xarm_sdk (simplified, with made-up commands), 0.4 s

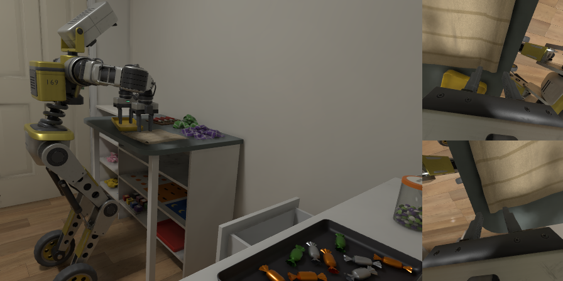R 260 -284 870, 0 0 -100, 100 -1 0, 44. L 262 -77 870, 0 0 -100, -100 1 0, 44. Base. Camera -371 -1455 1142, 65 73 -23, 76 -65 7
right.set_servo_cartesian([260.0, -283.6, 869.7, 179.9, 0.0, 89.2])
right.set_gripper_position(341)
left.set_servo_cartesian([262.1, -76.7, 869.8, 179.9, -0.1, -90.6])
left.set_gripper_position(340)
base.move(0.0, 0.0, 0.0)

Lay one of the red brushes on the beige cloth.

right.set_servo_cartesian([269.0, -283.9, 907.5, 180.1, -0.1, 89.2])
left.set_servo_cartesian([270.9, -76.9, 907.6, 179.9, 0.0, -90.6])
base.move(0.1, 0.0, 0.0)
